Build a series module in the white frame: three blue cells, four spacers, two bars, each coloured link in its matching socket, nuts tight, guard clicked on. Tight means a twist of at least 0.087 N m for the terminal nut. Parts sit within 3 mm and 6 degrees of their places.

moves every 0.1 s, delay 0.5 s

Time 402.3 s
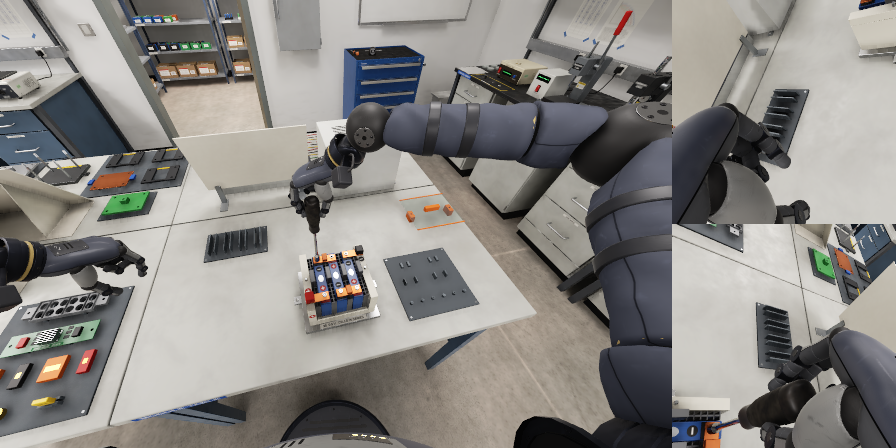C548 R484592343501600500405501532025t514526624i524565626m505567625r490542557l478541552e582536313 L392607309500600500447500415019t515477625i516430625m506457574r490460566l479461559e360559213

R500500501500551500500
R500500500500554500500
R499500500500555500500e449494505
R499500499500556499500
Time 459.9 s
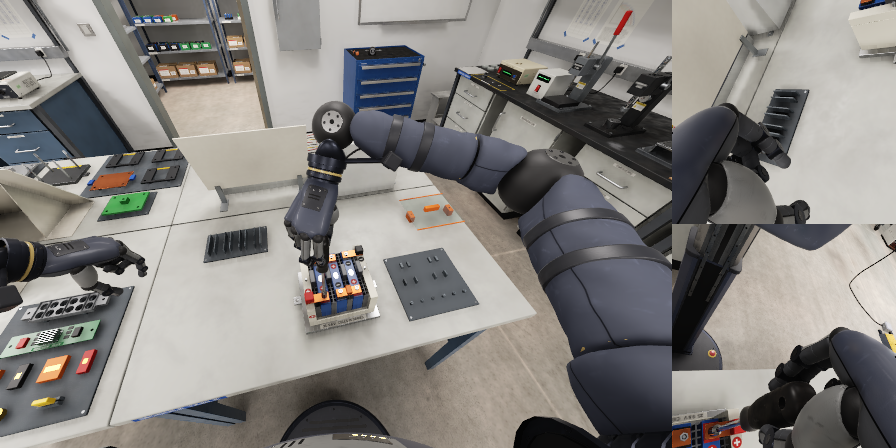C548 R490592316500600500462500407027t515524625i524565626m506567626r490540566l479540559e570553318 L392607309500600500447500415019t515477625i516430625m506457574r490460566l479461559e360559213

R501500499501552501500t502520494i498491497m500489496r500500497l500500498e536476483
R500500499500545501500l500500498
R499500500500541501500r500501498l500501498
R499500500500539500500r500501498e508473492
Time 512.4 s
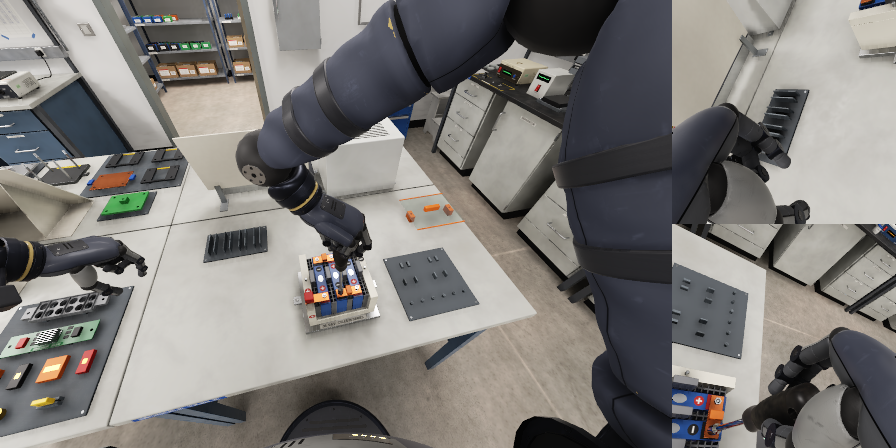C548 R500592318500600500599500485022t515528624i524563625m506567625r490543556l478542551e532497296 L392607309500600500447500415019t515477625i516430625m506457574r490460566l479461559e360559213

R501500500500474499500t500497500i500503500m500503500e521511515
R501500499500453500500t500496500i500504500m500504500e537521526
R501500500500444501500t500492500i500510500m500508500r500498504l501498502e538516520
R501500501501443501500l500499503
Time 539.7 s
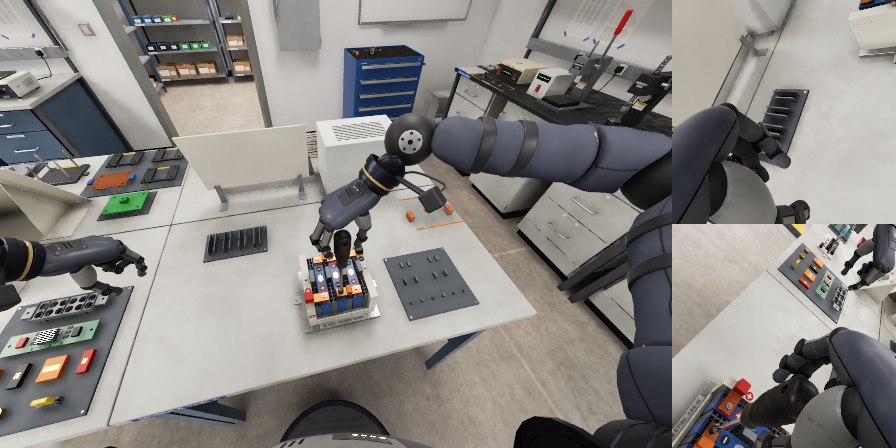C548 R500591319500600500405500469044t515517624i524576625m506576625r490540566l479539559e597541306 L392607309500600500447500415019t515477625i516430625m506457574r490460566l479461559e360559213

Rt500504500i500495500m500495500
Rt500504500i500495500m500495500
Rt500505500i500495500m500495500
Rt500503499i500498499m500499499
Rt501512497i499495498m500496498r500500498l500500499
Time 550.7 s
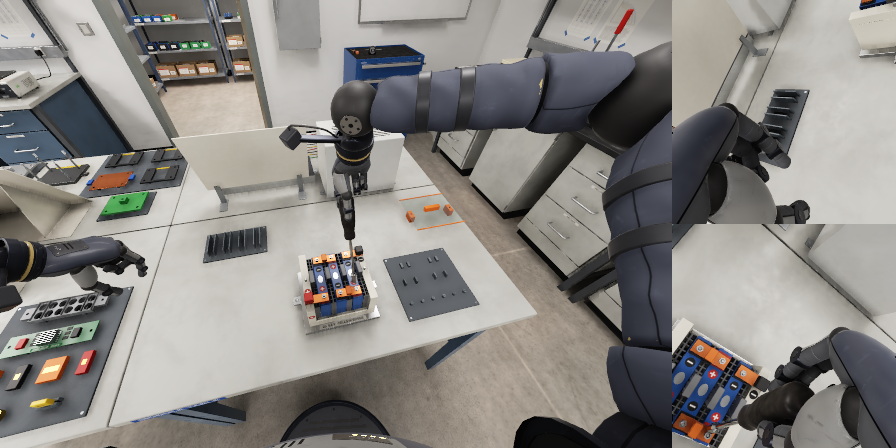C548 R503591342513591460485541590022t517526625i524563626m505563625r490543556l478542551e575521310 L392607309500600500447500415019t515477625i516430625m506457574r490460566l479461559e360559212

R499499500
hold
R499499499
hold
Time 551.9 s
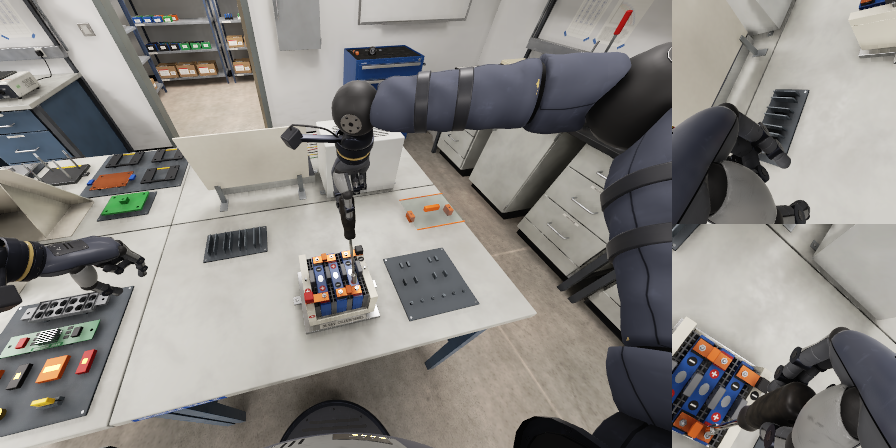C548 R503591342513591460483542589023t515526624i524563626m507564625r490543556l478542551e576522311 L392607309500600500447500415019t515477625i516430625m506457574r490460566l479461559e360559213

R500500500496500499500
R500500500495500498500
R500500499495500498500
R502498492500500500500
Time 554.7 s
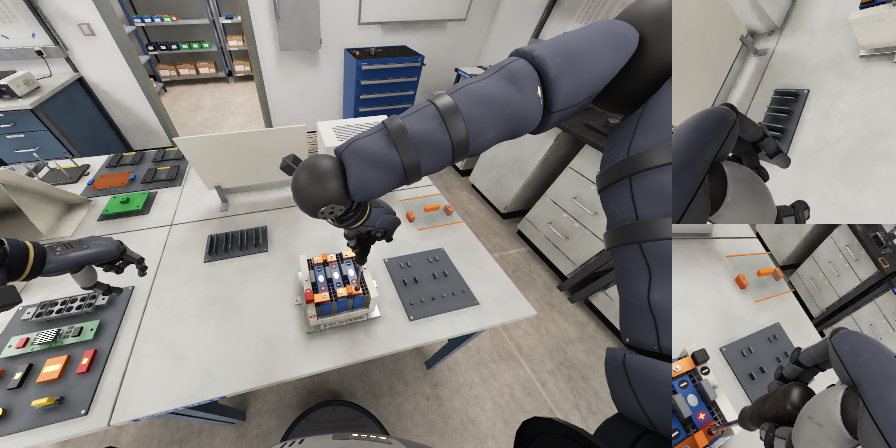C548 R511591322500600498582501557022t515525624i524562626m507564625r490543556l478542551e563512309 L392607309500600500447500415019t515477625i516430625m506457574r490460566l479461559e360559213

hold
hold
hold
R500501499500498501500t502515497i499493498m499494498
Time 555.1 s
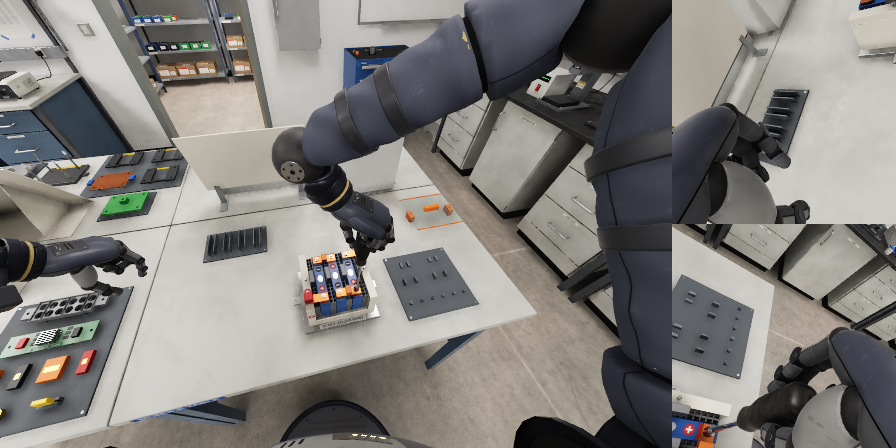C548 R511592321500600497599500486022t514526624i524562626m507564625r490543556l478542551e545499300 L392607309500600500447500415019t515477625i516430625m506457574r490460566l479461559e360559213

R499501498500497501500t500502500i500499500m500499500
R499501499500497500500t500499500i500501500m500501500
R501501501500493500500t500498500i500503500m501503500e504503503
R502501501500475500500t500497500i500504500m500504500e518508511
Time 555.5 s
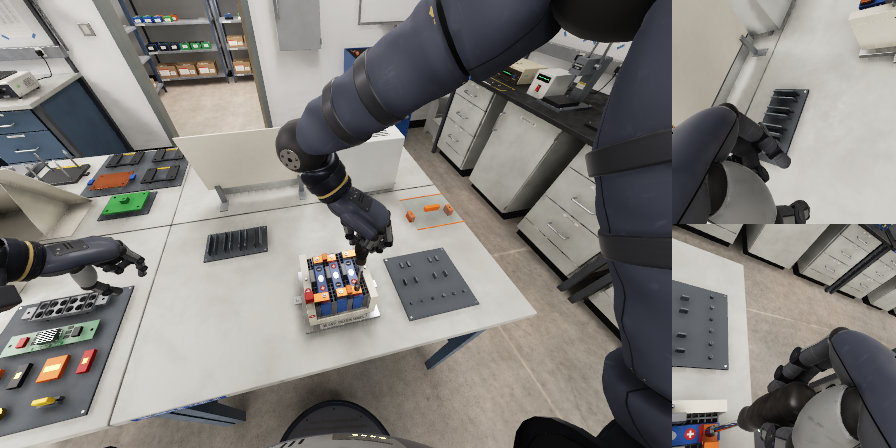C548 R511591321500600498595500470022t515526624i524562626m507564625r490543556l478542551e539496297 L392607309500600500447500415019t515477625i516430625m506457574r490460566l479461559e360559213

R501501500500456500500t500495500i500509500m500507500r500499501l500499501e525506509
R500500500500447500500t500492500i500511500m500510500r500500503e528505507
R500499499501445500500t500496500m500507500r500499505l500498503e536511510
R499499499501445501500r500497505l501498506e545517513
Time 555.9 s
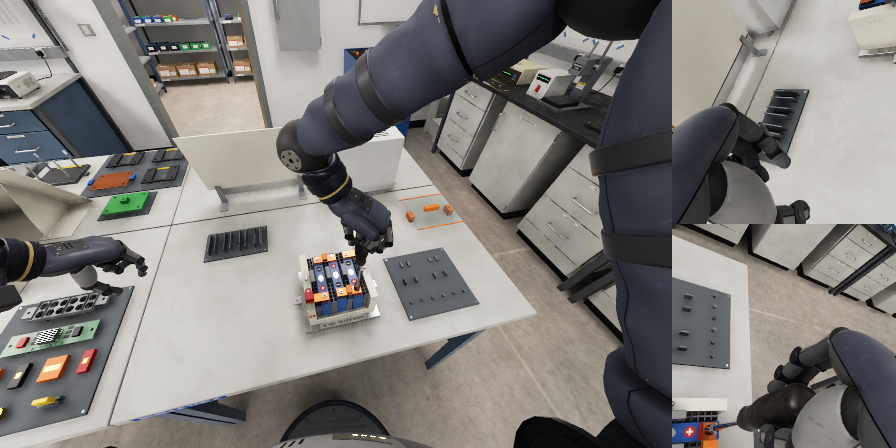C548 R511591321499600498596501473025t515524624i524563626m507565625r490543556l478542551e540495297 L392607309500600500447500415019t515477625i516430625m506457574r490460566l479461559e360559213

R500500500500446501500r500498505l500499504
R501500501501446501500r500499504l500500503
R500500501501446501500l500500502
R500499499500446500500r500500502
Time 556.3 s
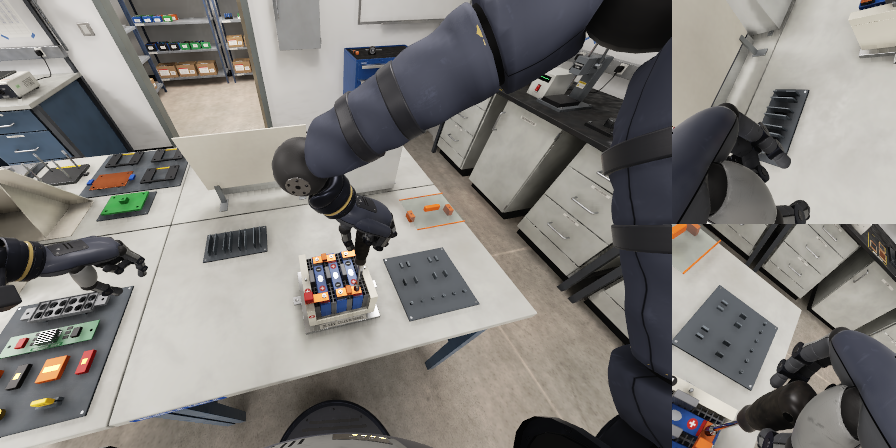C548 R511592321500600497596501529039t515518624i524572626m507572625r490543557l478541552e549498300 L392607309500600500447500415019t515477625i516430625m506457574r490460566l479461559e360559213

R500499499500446500500r500500502e558516484
R501500500500449501500l501500501
R501500501500452501500e546517481
R501500501500458501500
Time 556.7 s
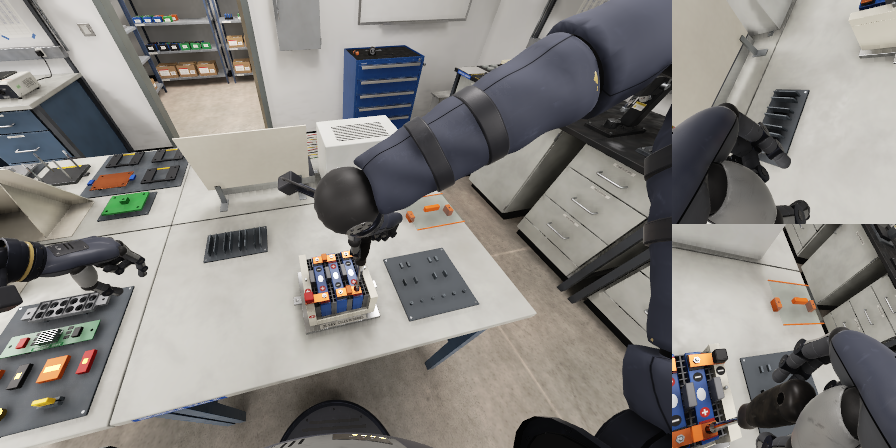C548 R510592321501600498542501591044t514517624i524576626m507576625r490540563l478540557e569503302 L392607309500600500447500415019t515477625i516430625m506457574r490460566l479461559e360559213

R500500501500465501500
R499500501499469501500
R499500501499470501500e512514498
R500500502500470501500e514529504
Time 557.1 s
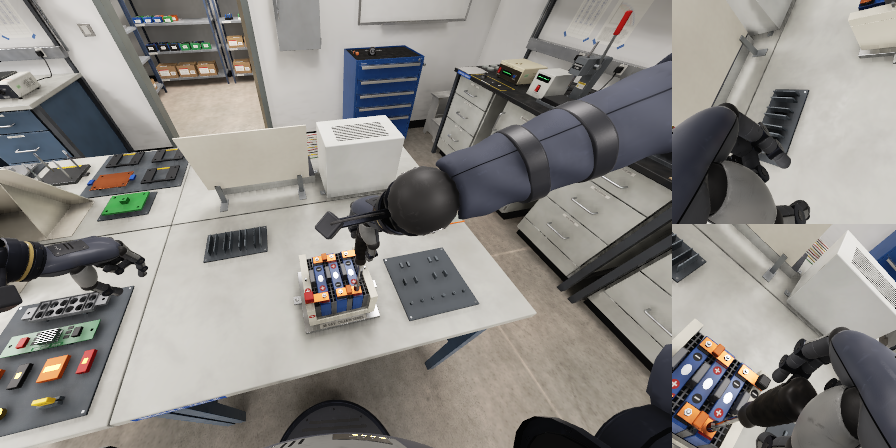C548 R510591321502600500464501593044t514517624i524576626m507576625r490540566l478540559e593510296 L392607309500600500447500415019t515477625i516430625m506457574r490460566l479461559e360559213

R501500502500469501500e513541509
R501500501500468501500e509544511
R500500500500463500500e501547516
R500500500500456500500e490544521
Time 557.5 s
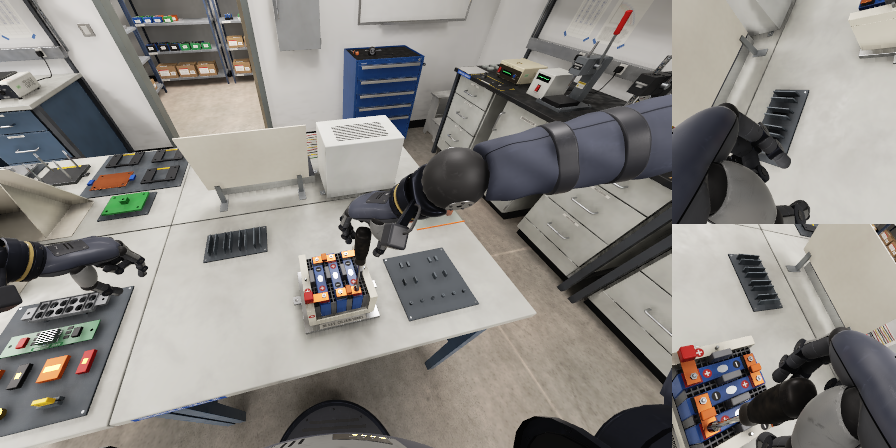C548 R510592321502600500419501559044t514517624i524576626m507576625r490540566l479540559e603514291 L392607309500600500447500415019t515477625i516430625m506457574r490460566l479461559e360559213

R499500500500451500500
R499500501500447500500
R499500501500445500500e461511528
R499500500500445500500
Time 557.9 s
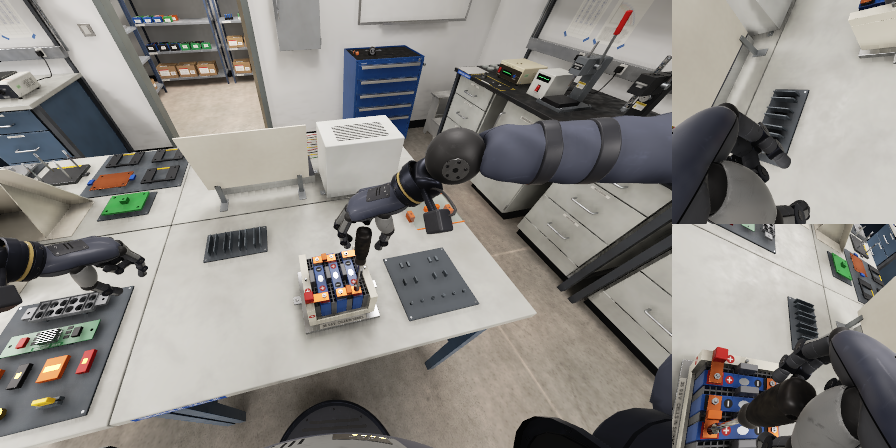C548 R510591321500600500401500516044t514517624i524576626m507576625r490540566l479540559e608530294 L392607309500600500447500415019t515477625i516430625m506457574r490460566l479461559e360559213

R499500500500455499500e462500520
R499500500500477499500
hold
hold
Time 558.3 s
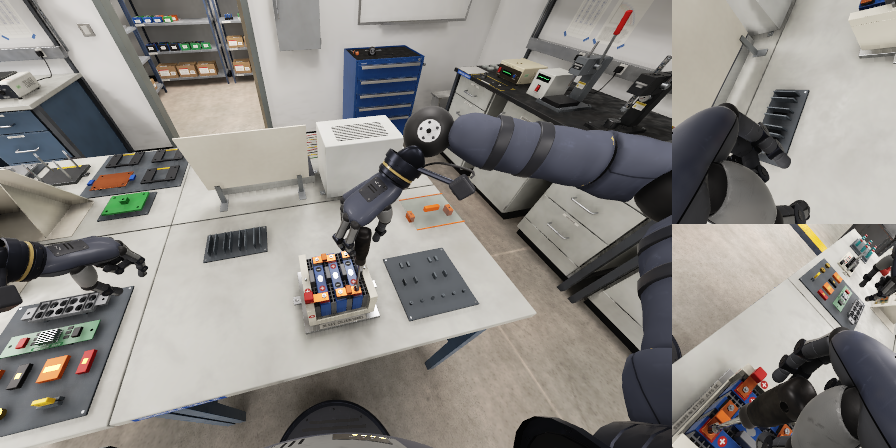C548 R510591321500600500416500446044t514517624i524576626m507576625r490540566l479540559e600544304 L392607309500600500447500415019t515477625i516430625m506457574r490460566l479461559e360559213

hold
hold
Rt501504500i500495500m499496500
Rt501505500i500494500m499495500
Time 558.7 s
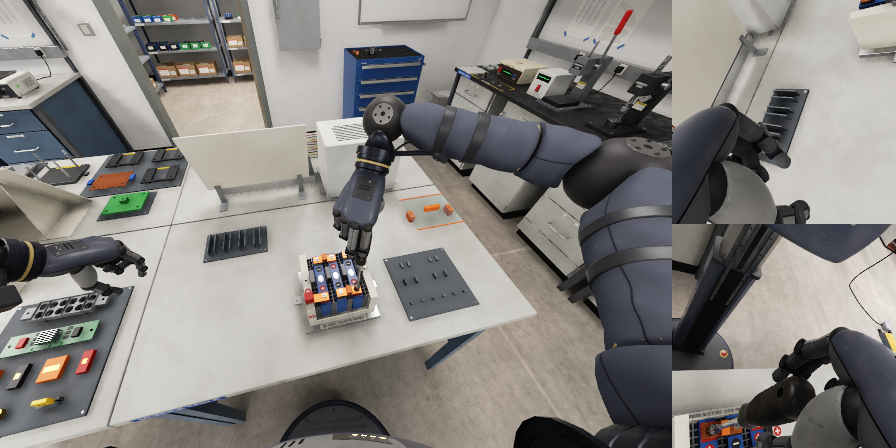C548 R510591321499600499462499407044t514517624i524576626m507576625r490540566l479540559e587546312 L392607309500600500447500415019t515477625i516430625m506457574r490460566l479461559e360559213

Rt500505500i500493500m500495500
Rt500505500i500493500m500495500
Rt500504500i500493500m500495500
R501500500t500504500i500493500m500495500
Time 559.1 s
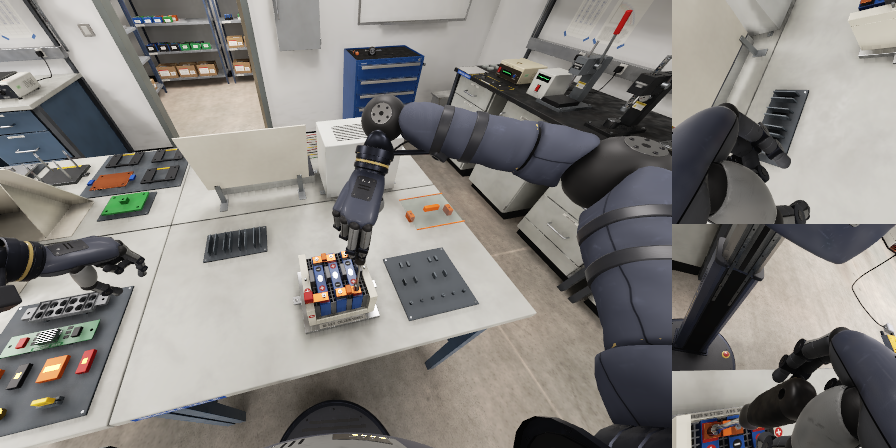C548 R510591321500600499462499407044t514517624i524576626m507576625r490540566l479540559e586545312 L392607309500600500447500415019t515477625i516430625m506457574r490460566l479461559e360559213

Rt500499500i500498499m500495500
Rm500494500
Rt500505499i499495499m500499499
Rt501514497i499492498m500497498r500500498l500500499
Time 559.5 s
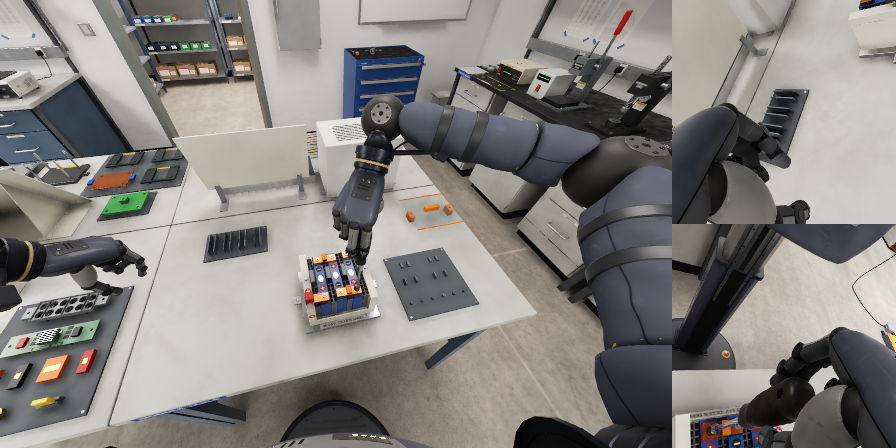C548 R510591321500600500462500407032t515522624i524569626m506570625r490540566l479540559e586545312 L392607309500600500447500415019t515477625i516430625m506457574r490460566l479461559e360559213

Rt501518496i499491498m500496497r500500497l500500497
Rm500495498
R500500500500502500500i498491498r500500497l501500498
R500500500500521500500r500500497l501501498
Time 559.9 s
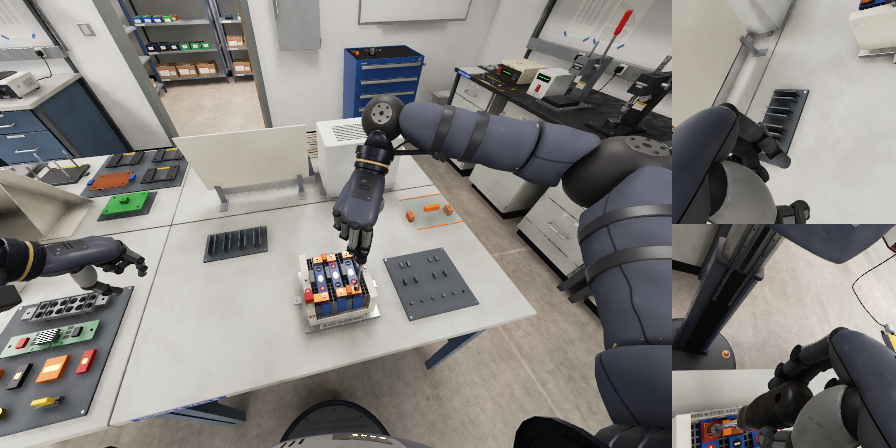C548 R510591321500600500462500407029t515521625i524565625m506564626r490540566l479540559e586545312 L392607309500600500447500415019t515477625i516430625m506457574r490460566l479461559e360559213

R500500500501543500500t502516496i498490497m500494498l501501498e534497482
R502501499501553500500t503518496i498489497m499493498r500500497l500500498
R503501499501555500500t504520495i498488496m499492497l500500498e540489472
R501500500500552501500t504521495r500501497l500500498
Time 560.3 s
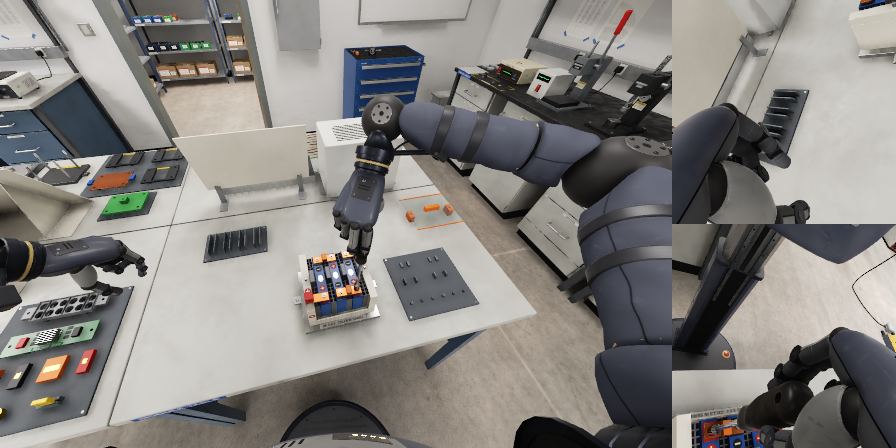C548 R510591321500600500462500407026t514523624i525564626m506564625r490540564l479540557e586545312 L392607309500600500447500415019t515477625i516430625m506457574r490460566l479461559e360559213

R499500500500547501500l500501498e526481476
R499501500501543501500r500501498l500501498e516475480
R499501500501539501500
R500500499500537500500r499501499
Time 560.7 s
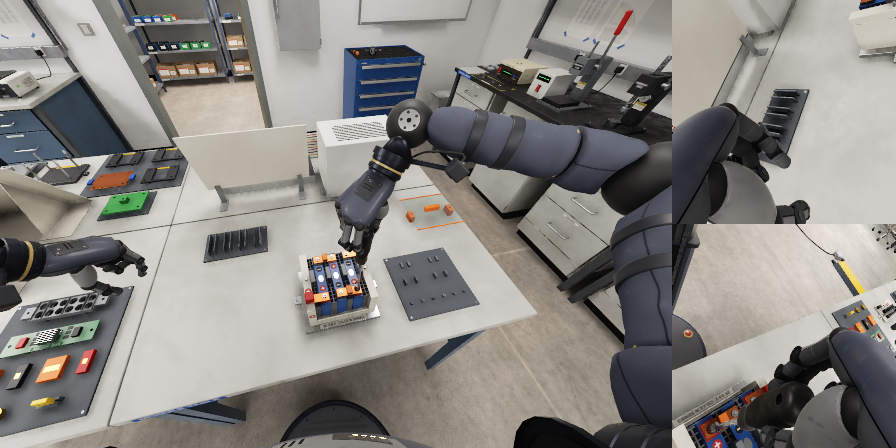C548 R510591321501600500421501439026t514523624i524564626m506564625r490540561l479540554e598544306 L392607309500600500447500415019t515477625i516430625m506457574r490460566l479461559e360559213

R501501499500536500500
R501501500500536500500e496496503
R500501500500537500500m500493498r500501499
R499501501500539500500
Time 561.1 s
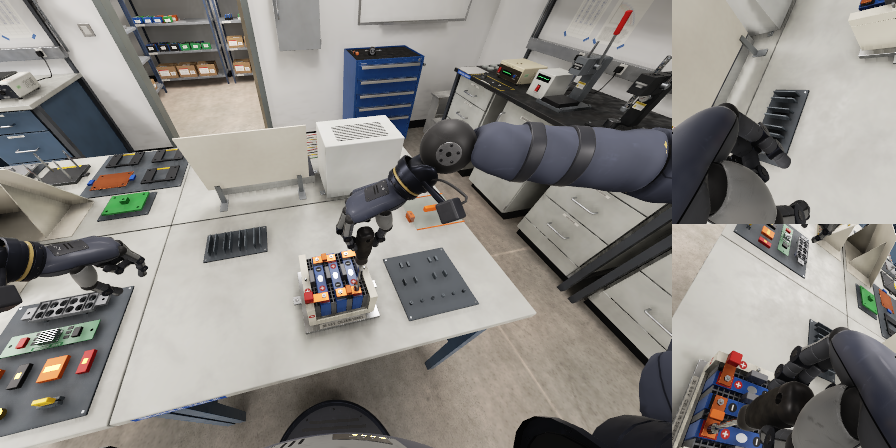C548 R510591321500600501400500507025t514523624i524564626m506564625r490541558l479541552e609536296 L392607309500600500447500415019t515477625i516430625m506457574r490460566l479461559e360559213

R499501500500543500500
R500501500500548500500
R500501500500552499500e448484527
R499501500500554499500
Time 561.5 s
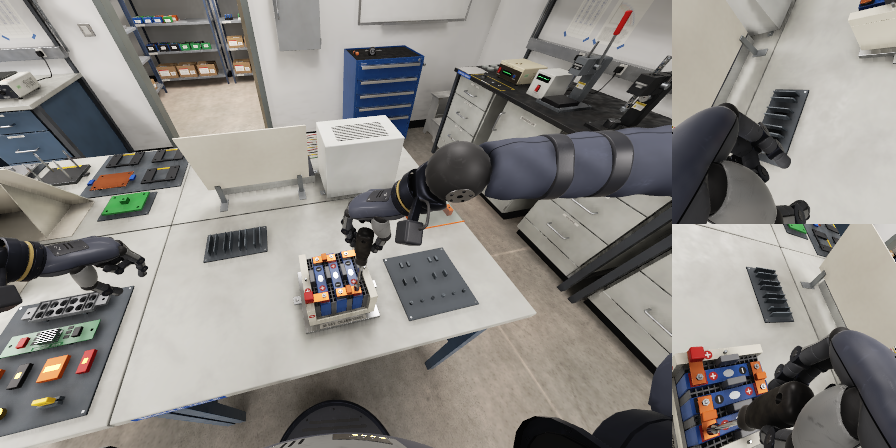C548 R510591321501600500419500558025t514523624i524564626m506564625r490542557l478541551e609530294 L392607309500600500447500415019t515477625i516430625m506457574r490460566l479461559e360559213

R499501500500556499500e440489522
R500501500500556499500e440479512
R500501499499556498500e443467501
R501501499499555499500e452476498
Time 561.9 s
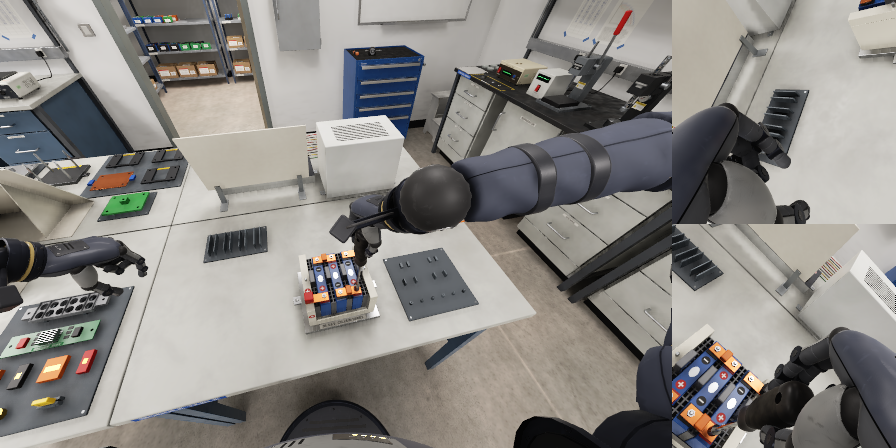C548 R510591321499600500471500596025t514524624i524564626m506564625r490543556l478541551e597527302 L392607309500600500447500415019t515477625i516430625m506457574r490460566l479461559e360559213

R500501499500552499500e463487498
R500502499499548499500e469486495
R500502499499544500500e459463478
R501502499499541500500e448450463
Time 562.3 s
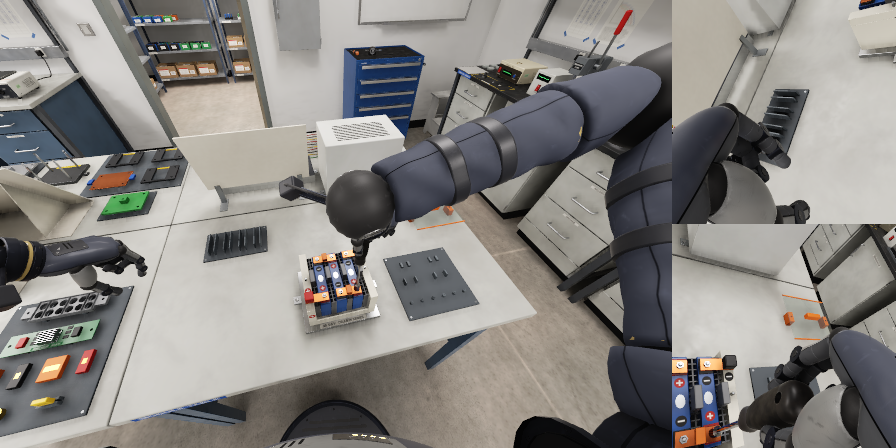C548 R510591321499600501550500586025t514524624i524564626m506564625r490543556l478541551e573519310 L392607309500600500447500415019t515477625i516430625m506457574r490460566l479461559e360559213

R500501499500539500500t506520495i498487496m500493497e447462462
R498501500500527501500e464482476
R498501502500511501500
hold
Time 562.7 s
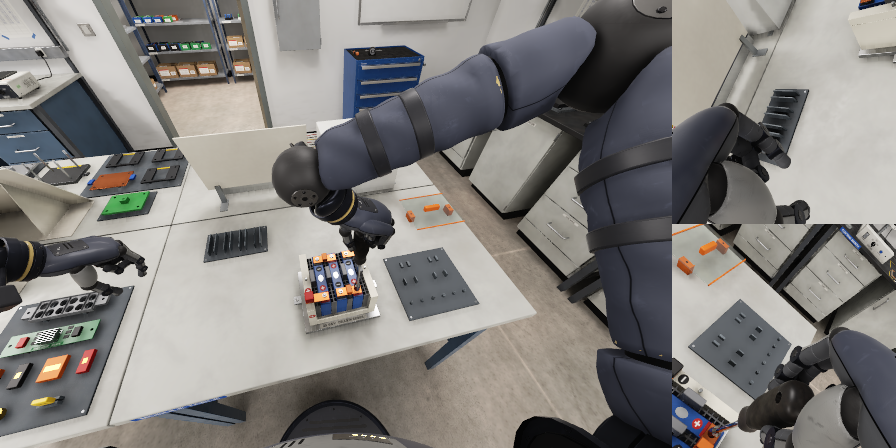C548 R510591321501600501597499526025t514524624i524564626m506564625r490543556l478541551e556510309 L392607309500600500447500415019t515477625i516430625m506457574r490460566l479461559e360559213

hold
R501500500500500500500
hold
hold
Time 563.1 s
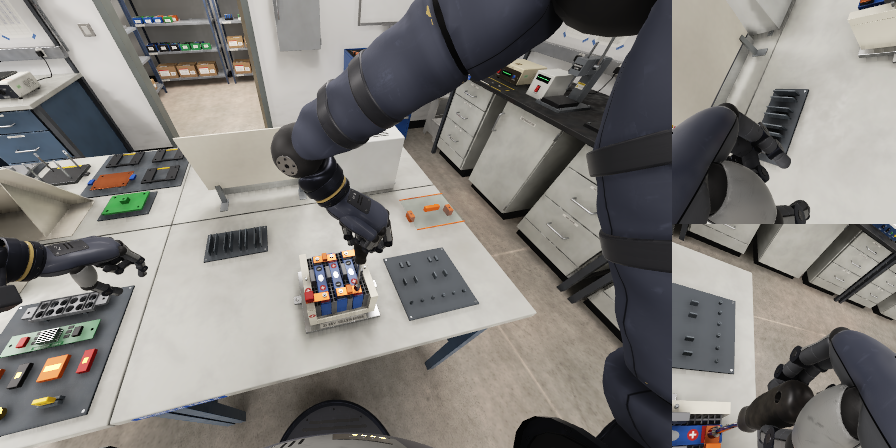C548 R511591321501600501596499473025t515523624i524564626m506564625r490543556l478541551e538494296 L392607309500600500447500415019t515477625i516430625m506457574r490460566l479461559e361559214

hold
Rt502521495m500495498
hold
hold
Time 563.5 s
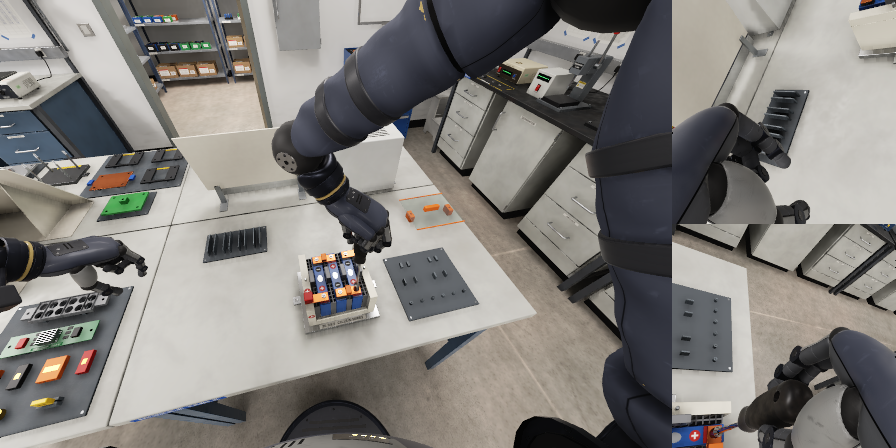C548 R510591321501600501595500470025t516523625i524564626m506564625r490543556l478541551e536494294 L392607309500600500447500415019t515477625i516430625m506457574r490460566l479461559e359559213

hold
R500501500500499500500t502516496i498489496
R500501500499498500500t501506499i499496499m500498500
R500501499499497500500t500499500i500501500m500501500e504502503
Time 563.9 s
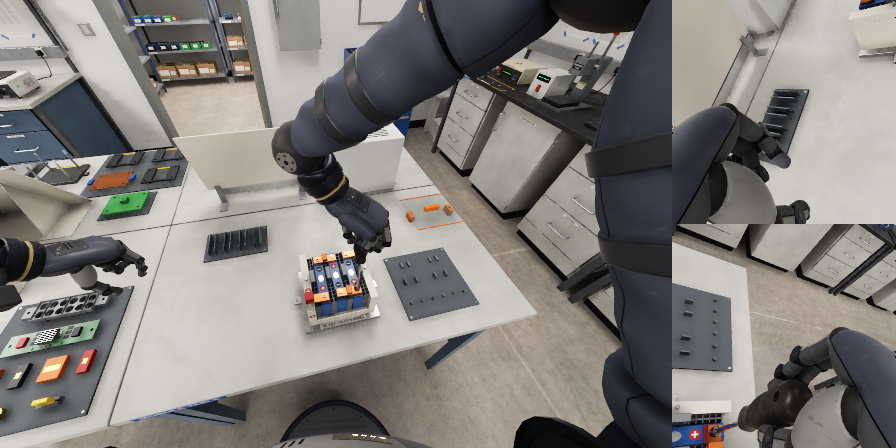C548 R510591321501600501596499470025t516523625i524564626m506564625r490543556l478541551e536494294 L392607309500600500447500415019t515477625i516430625m506457574r490460566l479461559e360559213

R501502500500494500500t500498500i500502500m500502500e507503505
R502502500500476500500t500497500i500503500m500503500e519506510
R501501500499456500500t500496500i500504500m500504500e527505510
R500500500499447500500t500493500i500511500m500510500r500498503l500498502e533507510
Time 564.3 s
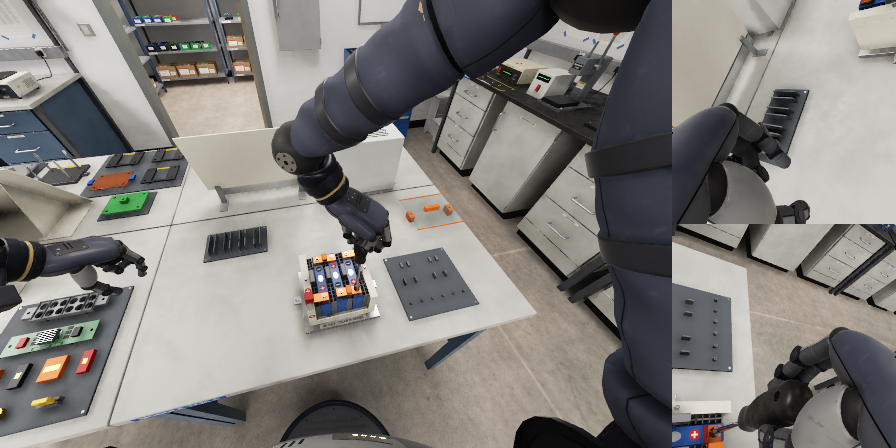C548 R510591321501600501596500471025t516524625i524564626m506564625r490543556l478541551e536494295 L392607309500600500447500415019t515477625i516430625m506457574r490460566l479461559e360559213

R500499499500445500500t500496500i500509500r500498506l500498505e542515515
R500499499500445500500t499499500r500498506l501498505e547519515
R501500501501446501500m500502500r500500502l501500502e549519510
R501500501501446501500r500500502l500500502
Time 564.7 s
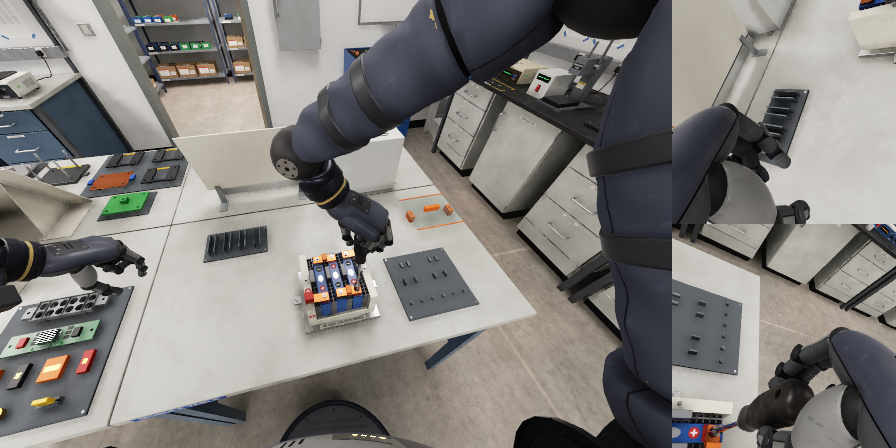C548 R510592321501600500599499489031t516521625i524567626m506566625r490543556l478541551e541496297 L392607309500600500447500415019t515477625i516430625m506457574r490460566l479461559e360559213

R500500500500446500500t500501500r500500502l500500502
R500500500500446500500i500499500
R500500500500446500500r500500502l500500502e558515483
R501500500500449500500r500500502
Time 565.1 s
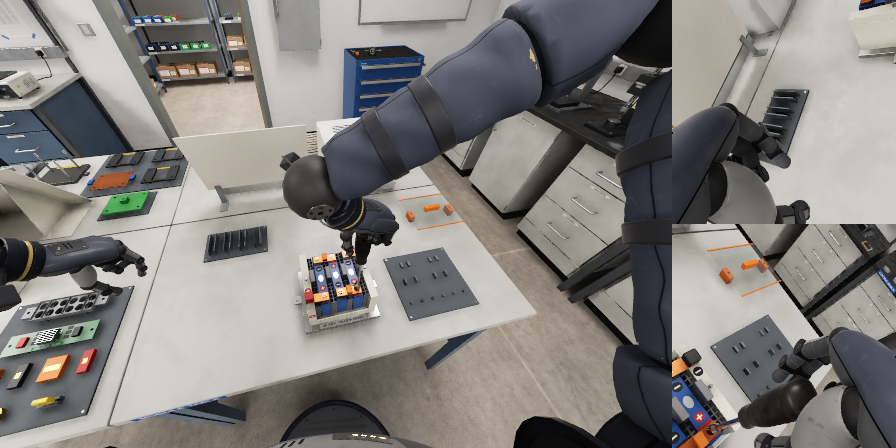C548 R510591321501600499575500566045t515516625i524577626m506576625r490540561l478539555e558501303 L392607309500600500447500415019t515477625i516430625m506457574r490460566l479461559e360559213

R501500500500452501500r500500502e545516479
R501500501499457501500l501500501
R500499501499464501500
R499500501500468500500
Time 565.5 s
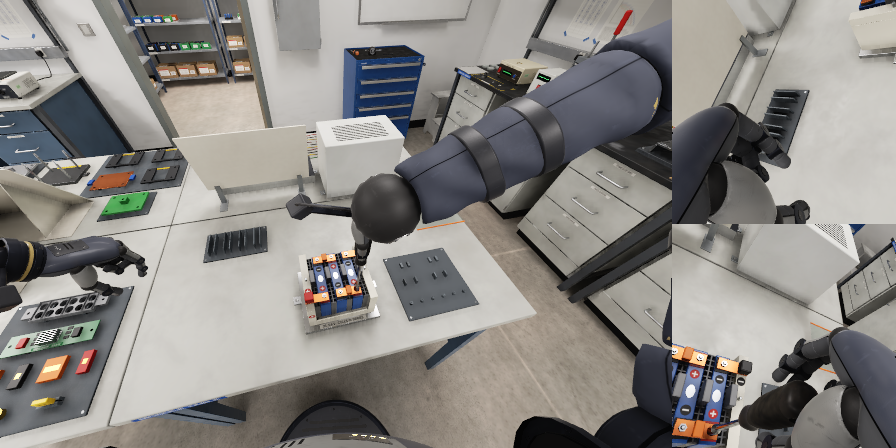C548 R510592321501600500503500600045t515517625i524577626m506576625r490540564l478539558e582507301 L392607309500600500447500415019t515477625i516430625m506457574r490460566l479461559e360559213

R499500502500469500500
R500500502500469501500e512525504
R501499501500469501500e514540509
R502500500500469500500e509545512
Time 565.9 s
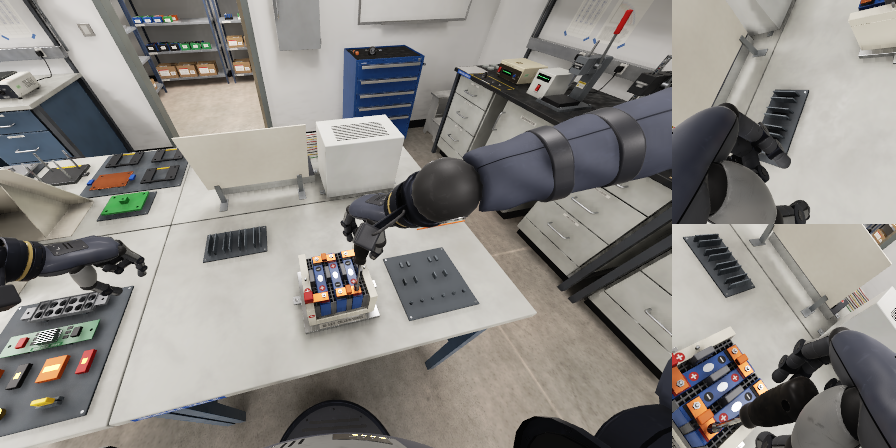C548 R510591321501600500435501576044t515517625i524576626m506576625r490540566l478539559e600513293 L392606309500600500447500415019t515477625i516430625m506457574r490460566l479461559e360559213

R501501501500463500500e499547517
R500501501500455500500e489548522
R499500500500450500500
R499500500500447500500
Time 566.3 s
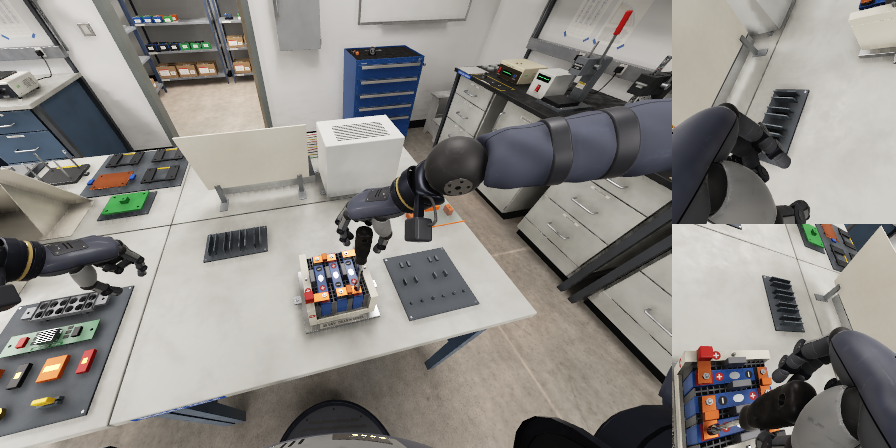C548 R510591321501600500407501537044t515517625i524576626m506576625r490540566l479539560e606520292 L392607309500600500447500415019t515477625i516430625m506457574r490460566l479461559e360559213

R499500500500445499500e460510528
R499501500500445499500
R499500500500458499500e464501519
R500500500500480499500
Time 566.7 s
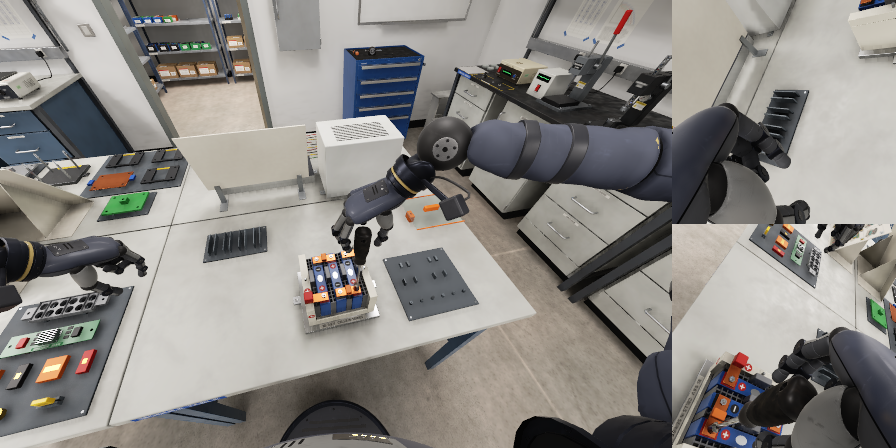C548 R510592321501600501402501481044t515517625i524576626m506576625r490540566l479539560e606540299 L392607309500600500447500415019t515477625i516430625m506457574r490460566l479461559e360559213

hold
hold
hold
hold
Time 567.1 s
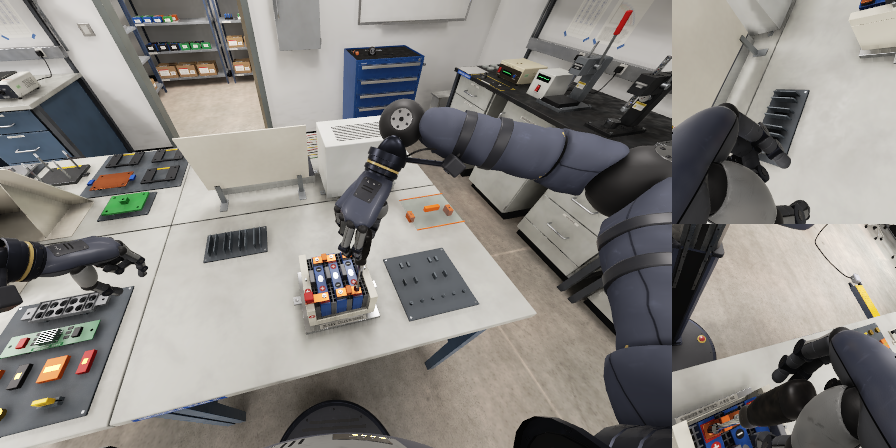C548 R510592321500600500446500416044t515517625i524576626m506576625r490540566l479539560e591547310 L392607309500600500447500415019t515477625i516430625m506457574r490460566l479461559e360559213

Rt500505500i500494500m500496500
R499500500500499500500t500506500i500493500m500495500
Ri500493499m500495500
Rt500505499i500493499m500495500
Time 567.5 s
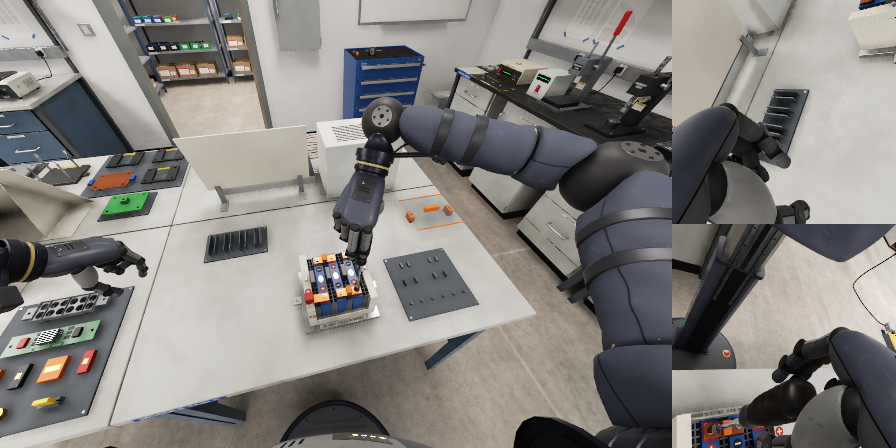C548 R510592321500600500462500408044t515517625i524576626m506576625r490540566l479539560e586547313 L392607309500600500447500415019t515477625i516430625m506457574r490460566l479461559e360559213

Rt500505500i500494500m500495500
Rm500495500
Rt500499500i499500500m500495500
Rt500504499i499497499m500499499
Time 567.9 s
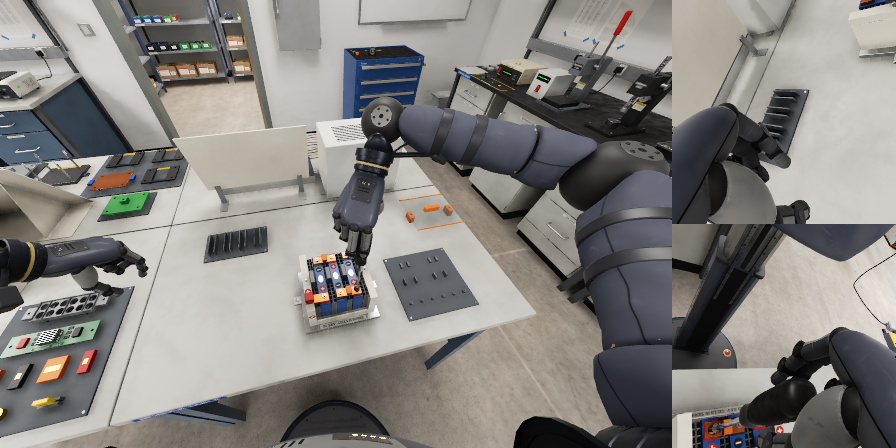C548 R510592321500600500462500407036t515521625i524571626m506573625r490540566l479539560e586547312 L392607309500600500447500415019t515477625i516430625m506457574r490460566l479461559e360559213

Rt501512497i499494498m500497498r500500498l500500498
Rt501516496i499493498m500496498r500500497
R500500500500504500500t501514496r500500497l501500497
R500500500500524500500t501513497i499493498m500494498r500500497e518497491
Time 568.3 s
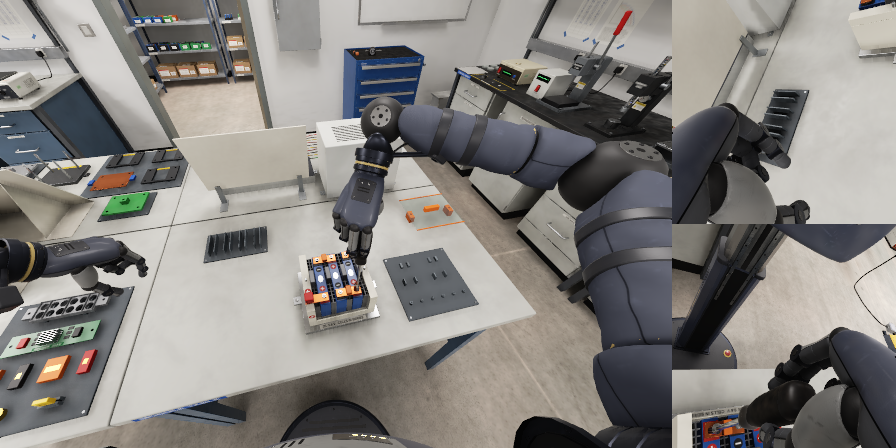C548 R510592321500600500463500407027t515525625i524565626m506567625r490540566l479539560e586547313 L392607309500600500447500415019t515477625i516430625m506457574r490460566l479461559e360559213

R500500500501544500500i499492498r500500497l501501497
R502500499501553500500t502514497m500493498r500500497e541493475
R502500499500555500500t503516496i498491498m499492498r500500497l500500498
R501500500500551501500t503519495i498491497m499492497r500500497l500500498
R500500500501547501500l500500498e523479477
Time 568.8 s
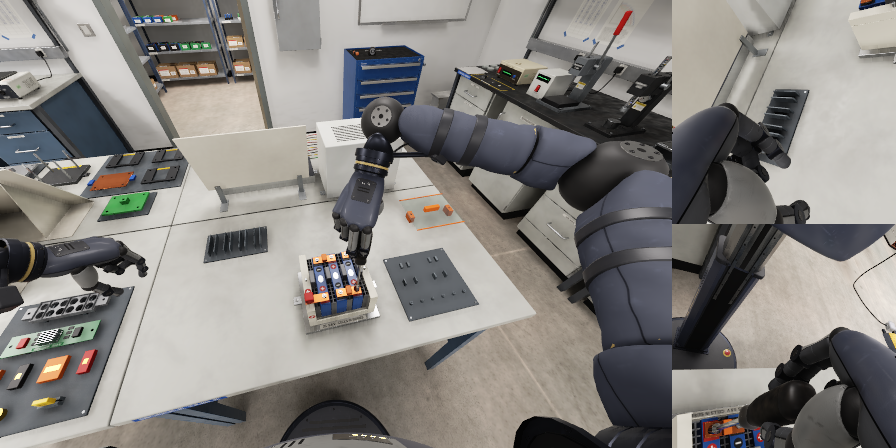C548 R510592321500600500460500408024t515526624i524564625m506567625r490540564l479539557e586547312 L392607309500600500447500415019t515477625i516430625m506457574r490460566l479461559e360559213

R499500500501543501500r500501498l500501498
R499500499500540501500e508477486
R500500499500538501500
R501500500500537500500r499501499l500501499
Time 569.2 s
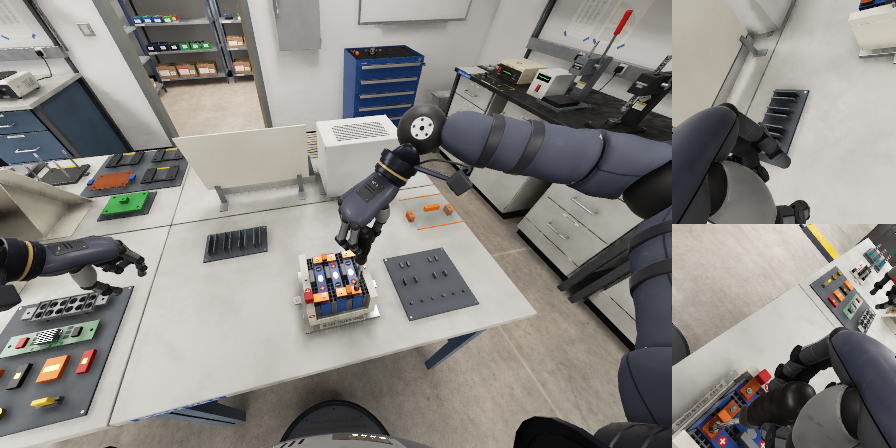C548 R510592321502600500409502459024t514526624i524564625m506566625r490540560l479540554e602543303 L392607309500600500447500415019t515477625i516430625m506457574r490460566l479461559e360559213

R500500500500537500500e494498505
R499500500501537500500
R499500501501539500500r500502499
R499500501500544500500
